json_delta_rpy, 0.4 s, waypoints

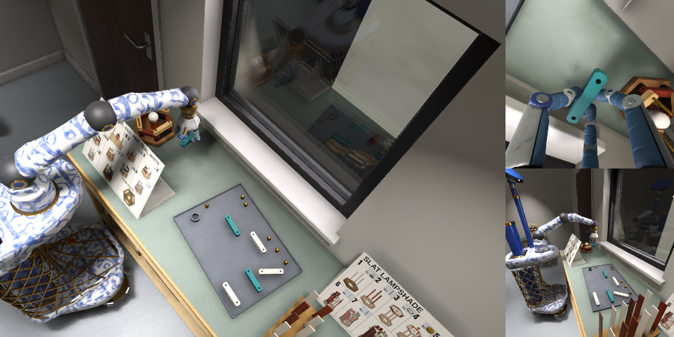R 654 -134 168, 0 0 -100, -10 99 0, 21, tips 0 -22 146, 13 10 145, -14 10 145. Base. Camera 54 -871 1423, 47 30 -83, 71 -69 15

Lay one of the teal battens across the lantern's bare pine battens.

{"arm": {"position": {"x": 23.5, "y": 113.1, "z": 17.0}, "rotation": {"roll": 0.2, "pitch": -0.2, "yaw": 32.9}, "grip": 0.05, "thumb": {"thumb_x": 0.0, "thumb_y": 5.5, "thumb_z": -1.9}, "index": {"index_x": -2.0, "index_y": -3.1, "index_z": -1.2}, "middle": {"middle_x": 1.5, "middle_y": -3.0, "middle_z": -1.0}}, "base": {"forward": 0.0, "left": 0.1, "turn_left": 0.0}}
